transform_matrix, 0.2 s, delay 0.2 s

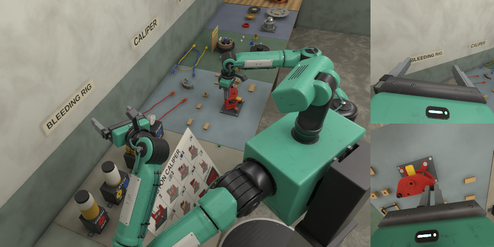R 619 -219 117, -2 1 -100, -42 91 2, 11. L 444 438 499, 99 9 -7, 7 -97 -22, 110. Base. Camera -224 613 1099, 59 -39 -71, -60 -80 -6
right matrix: -0.907 -0.421 -0.019 0.619 -0.422 0.907 0.015 -0.219 0.011 0.022 -1.000 0.117; gripper: 0.011
left matrix: 0.089 0.069 0.994 0.444 -0.211 -0.974 0.086 0.438 0.974 -0.217 -0.072 0.499; gripper: 0.110
base: 0.000 0.000 0.000

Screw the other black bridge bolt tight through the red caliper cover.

right matrix: -0.976 0.216 0.003 0.619 0.216 0.976 -0.001 -0.219 -0.003 0.000 -1.000 0.117; gripper: 0.000
left matrix: 0.088 0.069 0.994 0.444 -0.211 -0.974 0.086 0.438 0.973 -0.217 -0.071 0.499
